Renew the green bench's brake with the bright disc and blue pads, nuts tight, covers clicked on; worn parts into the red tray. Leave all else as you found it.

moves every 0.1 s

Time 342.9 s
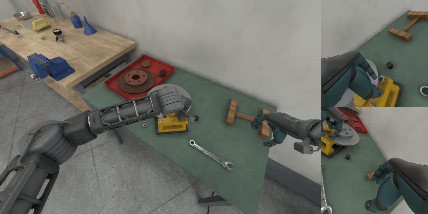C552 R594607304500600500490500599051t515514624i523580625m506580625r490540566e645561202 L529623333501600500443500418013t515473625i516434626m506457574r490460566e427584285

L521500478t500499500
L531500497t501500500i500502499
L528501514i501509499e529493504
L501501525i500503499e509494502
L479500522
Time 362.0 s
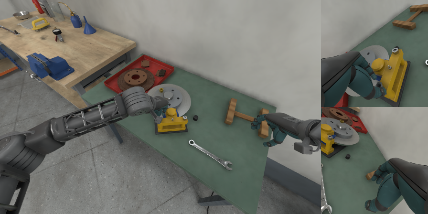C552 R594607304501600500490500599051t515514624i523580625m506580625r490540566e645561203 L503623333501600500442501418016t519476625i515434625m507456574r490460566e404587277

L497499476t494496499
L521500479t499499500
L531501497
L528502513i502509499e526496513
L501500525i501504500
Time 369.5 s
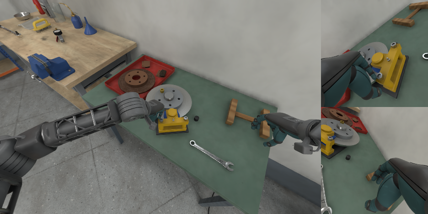C552 R594607304500600500490500599051t515514624i523580625m506580625r490540566e645561202 L501623328500600501443501418014t514473625i514431626m507456574r490460566e401587275

L530501497t501500500
L527502514i502509499
L501500525
L478498522i500501500
L470499503e476496490
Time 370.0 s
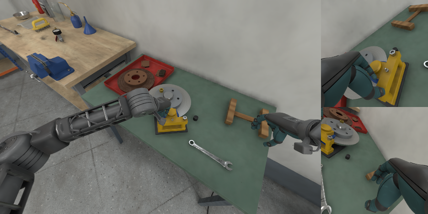C552 R594607304501600500490500599051t515514624i523580625m506580625r490540566e645561203 L506624333501600500442500418018t523478625i516434626m507456574r490460566e407588279

L474500485t490494499i499499500
L499500475
L521501478t500499500
L531501497t501500500
L531501512i502509499
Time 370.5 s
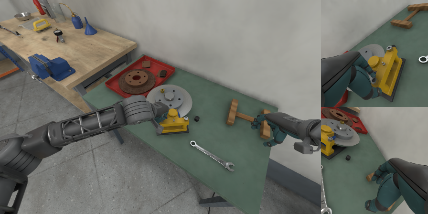C552 R594607304500600500490500599051t515514624i523580625m506580625r490540566e645561202 L507624327500600501443501418014t515473625i514430626m507456574r490460566e406588278

L502500525
L477499523i500501500
L469500503
L473500485t490497499e472496487
L496500476t493497499e488498494
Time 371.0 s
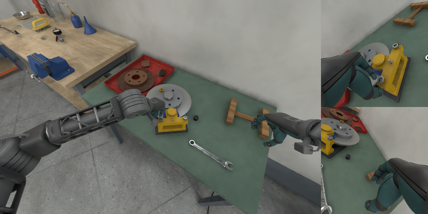C552 R594607304500600500490500599051t515514624i523580625m506580625r490540566e645561202 L500624331500600501443501418014t516474625i515434626m507456574r490460566e402587276

L518500478t498499500
L519501495i501502499
L512502508i502509498
L500501512i501508498
Lt501500500i500502500
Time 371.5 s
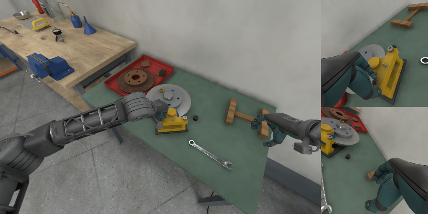C552 R594607304501600500490500599051t515514624i523580625m506580625r490540566e645561203 L505624330500600500442500418012t514473625i515434625m507456574r490460566e405588278

hold
Li500499501
Li500499500
L499500500
hold
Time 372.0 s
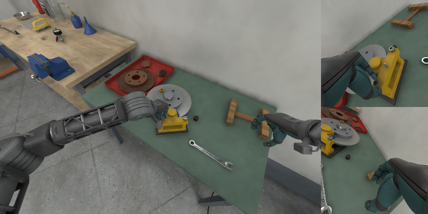C552 R594607304501600500490500599051t515514624i523580625m506580625r490540566e645561202 L505624330500600501442501418013t515473625i515434625m507456574r490460566e405588277

L499500500
hold
hold
L500491500
L500481500
L500477500
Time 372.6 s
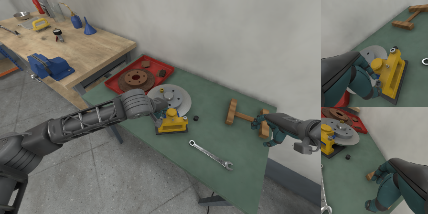C552 R594607304501600500490500599051t515514624i523580625m506580625r490540566e645561202 L504620330500600501442501418013t515473625i515434625m507456574r490460566e405586278

L500480500
L500488500
hold
hold
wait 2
L501500500
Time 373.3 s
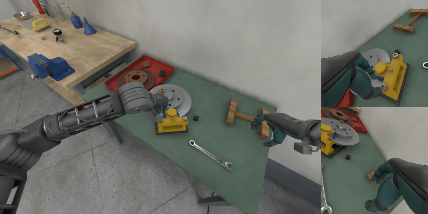C552 R594607304501600500490500599051t515514624i523580625m506580625r490540566e645561202 L504615330500600501442501418013t515473625i515434625m507456574r490460566e405584278

hold
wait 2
Lt500501500i500498501
Lt500509501i499488502
L500501500t500523502i499475502
Lt500533499i500467498
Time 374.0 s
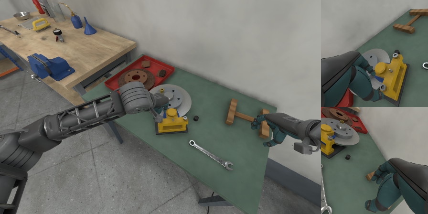C552 R594607304501600500490500599051t515514624i523580625m506580625r490540566e645561202 L505615330500600501442501418038t515488627i514414628m507456574r490460566e406584279

Lt500530497i501474496
hold
hold
hold
hold
R509500494500501500500 L512501494t500489501i500511501
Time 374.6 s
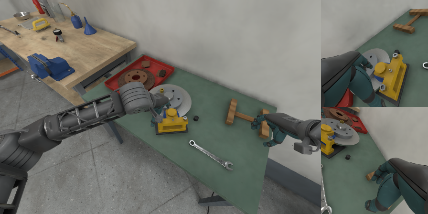C552 R594607304501600500490500599051t515514624i523580625m506580625r490540566e645561202 L505615330500600501442501418072t515512623i515394624m507456574r490460566e406584279

R518500487500502500500e499570488 L524504488e515500507
R526500480500504500500e492578484 L536506481500500499500t500487500i500513500e524501509
R536500475500505500500e485569479 L543506477t500490495i500513488e531503510
R540500472500505500500 L548508474t500488488i500514483e537506510
R541501471499506500500 L548508474501500500500t501488484i501511485e540504509
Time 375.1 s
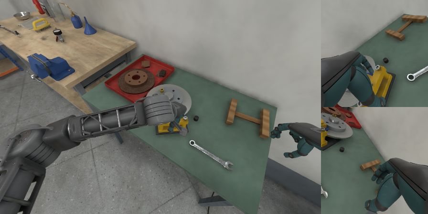C552 R610606293500600501497499600051t515514624i523580625m506580625r490540566e640598193 L524618320501600501443501418039t515492619i516419615m507456574r490460566e420585283

R540500471499506500500 L548508475t501490487i501510493e541503507
R538500473499505499500 L548508475t501488493i501510498e543503505
R533500477499505499500 L548508475t501490498i501505500e544504502
R526500482500504500500 L548508475501500499500t500496499i500504500e544504499
R516499489500502500500 L545514476i500502500e543506496
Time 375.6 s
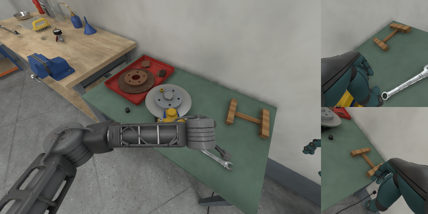C552 R629607280500600500506500600051t515514624i523580625m506580625r490540566e632611183 L550622306501600502443502418018t517476607i517430608m507456574r490460566e444587286

L540522478t500501500e537508494
R500500500 L527535485t500499500
L513546493501500499500i500503499m500500499r500500499
L503546498t500498500i500501500m499500500r500499500
L500538499i500499500
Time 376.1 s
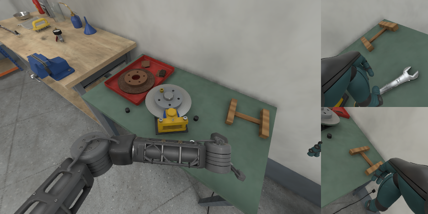C552 R630606279500600500507500600051t515514624i523580625m506580625r490540566e632611183 L563641300502600503443503418016t517476606i517433607m506456574r490460566e455596282

L500523500m500500501
Li500499500
Lr500501500
hold
hold
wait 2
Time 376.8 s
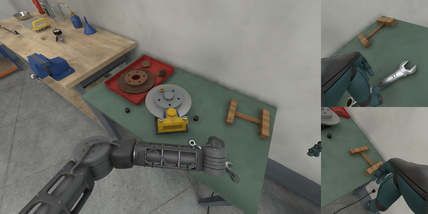C552 R630606279500600500507500600051t515514624i523580625m506580625r490540566e632611183 L563647300503600503443504418016t517475607i517432608m506456574r490460566e455599281

L500500500
L500502500
L500504500
L500506499e501497501
L500506499500501500500e500498501
L500506500
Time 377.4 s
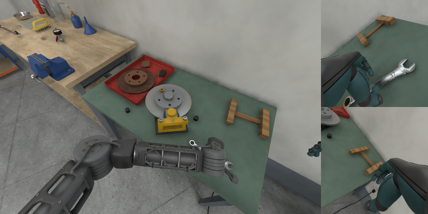C552 R630606279500600500507500600051t515514624i523580625m506580625r490540566e632611183 L563649299503600503442504419016t517475607i517432608m506456574r490460566e455598281

L500506500
L500505500
L500505500
L500506500
L500506500
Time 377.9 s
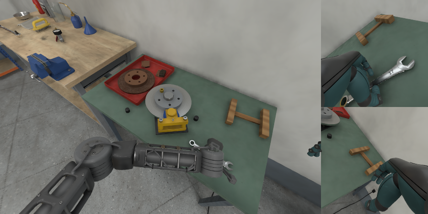C552 R630606279500600500507500600051t515514624i523580625m506580625r490540566e632611183 L563652299503600503442504419016t517475607i517432608m506456574r490460566e455600280

L500505500
L500505500
L500505500
L500505500
L500500500
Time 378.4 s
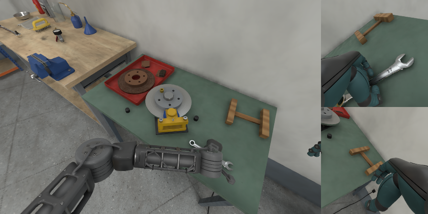C552 R630606279500600500507500600051t515514624i523580625m506580625r490540566e632611183 L563654299503600503442504419015t517474606i517432607m506456574r490460566e455601280

Lt501500501
hold
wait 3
Lt500495500i500505500
hold
Li500505500
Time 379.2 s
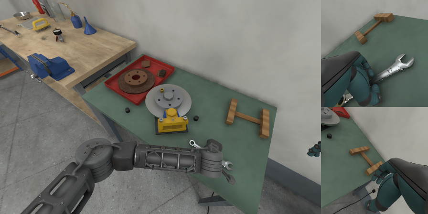C552 R630606279500600500507500600051t515514624i523580625m506580625r490540566e632611183 L563654299503600503442504419010t517471606i518435608m506456574r490460566e455601280

Li500505500
Lt500499500i500505500
Lt501498500i501505500
Lt500501499i500501499
L500502500t501497498i501503498m500500498r500500498
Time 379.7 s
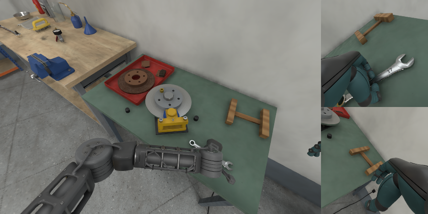C552 R630606279500600500507500600051t515514624i523580625m506580625r490540566e632611183 L563654299503600503442504419007t517470606i518440608m506456574r490460566e455601280

Lt501494497i501506496m500500497r500500497
L500502500t501492497i501507496m500500497r500500497
L500502500i501508497m500500497r500500497
Lt500493498m500500497r500500497
Lm500500497r500500497
L500503500m500500497r500500497
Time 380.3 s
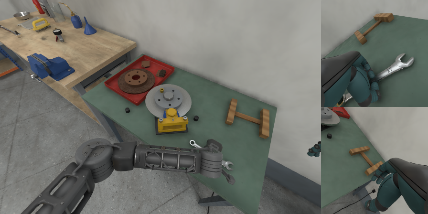C552 R630606279500600500507500600051t515514624i523580625m506580625r490540566e632611183 L563654299503600503442504419004t518467606i518440607m506456569r490460561e455601280

hold
Li502509496m500500497r500499497
L499503500500500501500
Lm500500497
Lr500499499
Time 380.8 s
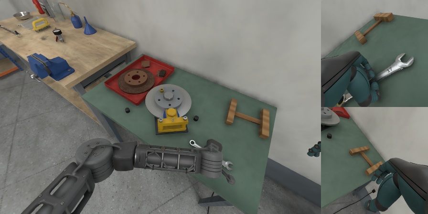C552 R630606279500600500507500600051t515514624i523580625m506580625r490540566e632611183 L563654299502600503442504419004t518467606i519440607m506456564r490459557e455601280

L500499500500500500500
L500496500m500499499r500498499
L500493500
L500490500t500497498i500505497
L500487500t500498498i500504498m500500502r500501502
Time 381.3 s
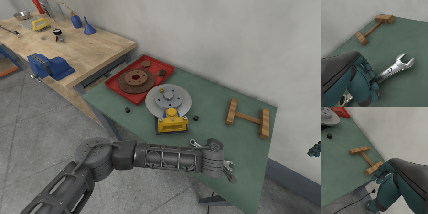C552 R630606279500600500507500600051t515514624i523580625m506580625r490540566e632611183 L563651299502600503442504419004t518467607i518441608m506455563r490457556e455600280

L500484500
L501479500500499500500
L501470500500497500500
L501461500500496500500e504481506
L500453501500495500500e505465510
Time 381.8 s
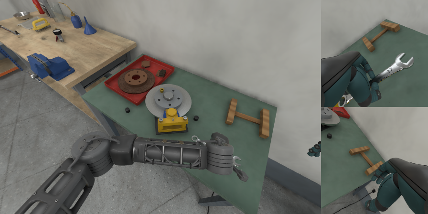C552 R630606279500600500507500600051t515514624i523580625m506580625r490540566e632611183 L563635299502600503446504416004t518467607i518441608m506455565r490458558e456594282

L498447504500493500500e503450512
L492448509500491500500e499448510
L484455516500489500500e494462506
L474469526499487500500e483478505
L466483533499486500500
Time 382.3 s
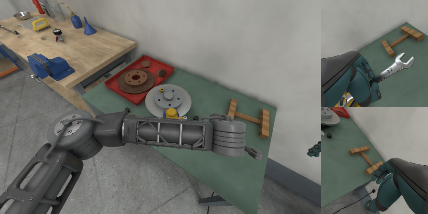C552 R630606279500600500507500600051t515514624i523580625m506580625r490540566e632610183 L554613308502600503463504407005t518467607i518441608m506455565r490458558e453572287

L462495537500486500500
L462501538500487500500
L462506538500487501500
L462506538500487501500
L461505538501488500500t500497498i501505498m500501501r500500501e478500500
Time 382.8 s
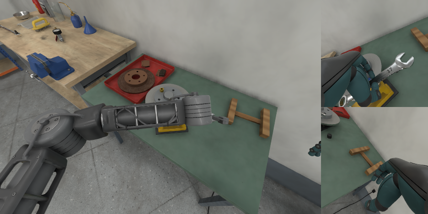C552 R630606279500600500507500600051t515514624i523580625m506580625r490540566e632611183 L533614329501600503488503401004t518467607i518441608m506455565r490458558e440573288

L461505538501488500500e477498499
L462505538500489500500
L462506538500489500500t501496497
L462505538501489500500t501493496i501507498
L463506536500490500500i501507497m500499499r500500499
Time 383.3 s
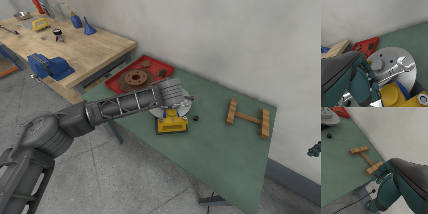C552 R630607279500600500507500600051t515514624i523580625m506580625r490540566e632611183 L512618350500600504508504400004t518468607i519442608m506456566r490458559e430575287

L467510532500491500500t500491495i501508497
L475514525501492500500e495504499
L487519513501495500500t501490494m500500498r499499498e499503500
L497519503500497500500e502505500
L500512499
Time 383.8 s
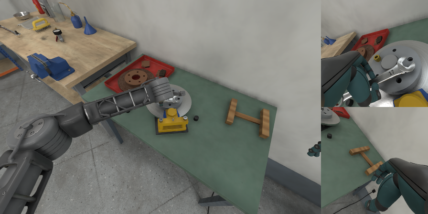C552 R630606279500600500507500600051t515514624i523580625m506580625r490540566e632611183 L504626358500600504519504402004t517468608i518443607m507455563r489457556e427577286

hold
hold
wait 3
L501499500
hold
hold
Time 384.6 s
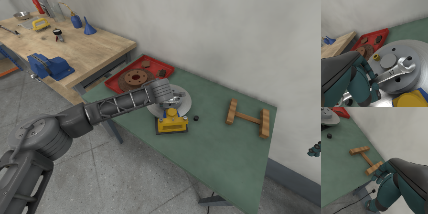C552 R630606279500600500507500600051t515514624i523580625m506580625r490540566e632611183 L504626358500600504519504402004t517468608i518443607m507455563r489457556e428578286

L500499500
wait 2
L499503501500499500500
L499507501500497500500
L500510500500497500500
L500510500500498500500
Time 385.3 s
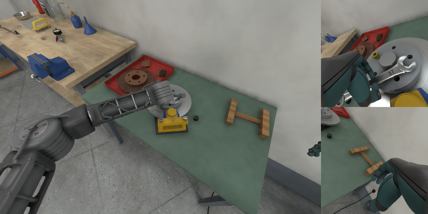C552 R630606279500600500507500600051t515514624i523580625m506580625r490540566e632611183 L504629358500600504522504403004t517468608i518443607m507455563r489457556e428579286

L499507500
hold
hold
hold
L500501500
L500503500t501489493i501506498
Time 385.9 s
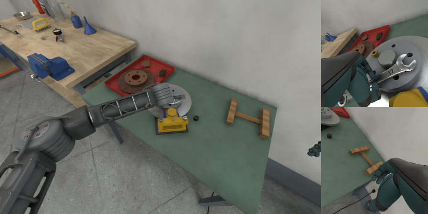C552 R630606279500600500507500600051t515514624i523580625m506580625r490540566e632611183 L503631358500600504523504403004t517468608i518442608m507455563r489457556e428580286

L500504500
L501504500
L501504500
L500500500
hold
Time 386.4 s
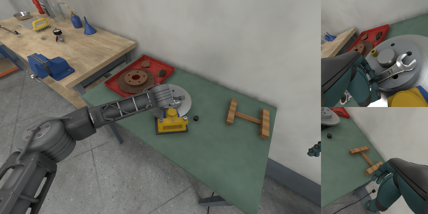C552 R630606279500600500507500600051t515514624i523580625m506580625r490540566e632611183 L503632358500600504523504403004t517467607i518441608m507455563r489457556e429581286

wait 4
Lt501491494
Lt501496498i501503499
Lt500501500i500499500
Lt500503500i500497500
Lt500505501i499496499
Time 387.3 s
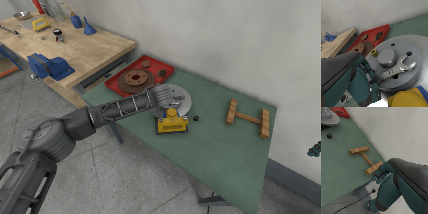C552 R630606279500600500507500600051t515514624i523580625m506580625r490540566e632611183 L503632358500600504523504403007t517469607i518439608m507455563r489457556e429581286

Lt500508499i499492499m500501504r500501504
Lt500504499m500500506r501502506
Lt500501499i499496500m500500506r501503507
Li500499500m500500506r500501505
Lm500501505r500500504
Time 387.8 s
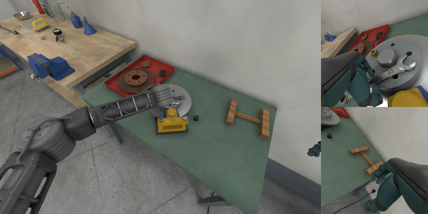C552 R630606279500600500507500600051t515514624i523580625m506580625r490540566e632611183 L503632358500600504523504403015t517474607i517432608m507456571r490460564e429581286

hold
hold
L500492500m500500501
L500485500
L500482500
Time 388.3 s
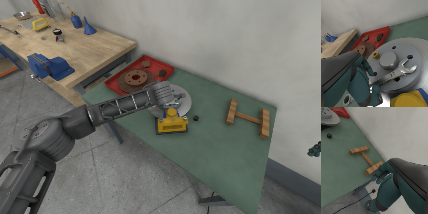C552 R630606279500600500507500600051t515514624i523580625m506580625r490540566e632611183 L504628358500600504522504403015t517474607i517432608m506457574r490459566e428580286

L499485500
L500490500
hold
hold
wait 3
L499501500
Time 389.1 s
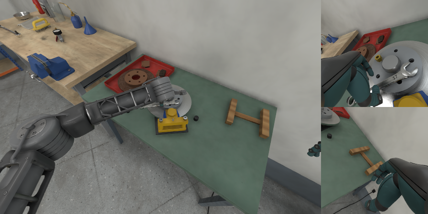C552 R630606279500600500507500600051t515514624i523580625m506580625r490540566e632611183 L504625358500600504523504403015t517474607i517432608m506457574r490459566e428578286

hold
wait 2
R500499500 L500499500
R500495500e500495500 L500495500e500494500
R500490500e500490500 L500490500e500488500
R500486500e500485500 L500485501e500484500
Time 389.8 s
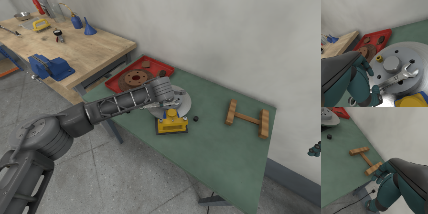C552 R630606279500600500507500600051t515514624i523580625m506580625r490540566e632611183 L503625358500600504523504403015t517474607i517432608m506457574r490459566e428578287

R500482500e500482500 L500482500e500482500
R500477500e501479501 L500477500e500479500
R500475500e502477502 L500475500e500478500
R500478500e501479501 L500478500e501479500
R500479500e500480501 L500479500e501480500
